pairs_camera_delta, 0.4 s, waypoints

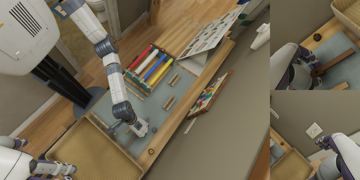R -174 129 256, 2 37 93, 90 41 -18, 96, tips 15 -12 123, 21 106 124, 4 106 125, -13 107 122, -28 104 102. L 18 231 739, 1 37 93, -77 -59 24, 19, tips 15 -28 124, 24 -62 125, 7 -63 126, -10 -40 66, -21 -39 59. Base. Camera 802, -2 -37 -93

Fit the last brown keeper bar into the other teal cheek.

R: position x=+0 y=+0 z=+0 thumb thumb_x=+0 thumb_y=+0 thumb_z=+0 | L: position x=-1 y=-8 z=-8 rotation rx=+0.1 ry=+0.4 rz=-0.2 grip=-17 thumb thumb_x=+1 thumb_y=-15 thumb_z=-4 index index_x=-2 index_y=+6 index_z=-2 middle middle_x=-1 middle_y=+6 middle_z=-3 ring ring_x=+0 ring_y=+0 ring_z=-4 little little_x=+1 little_y=+0 little_z=-3 | base forward=+0 left=-1 turn_left=+0.0
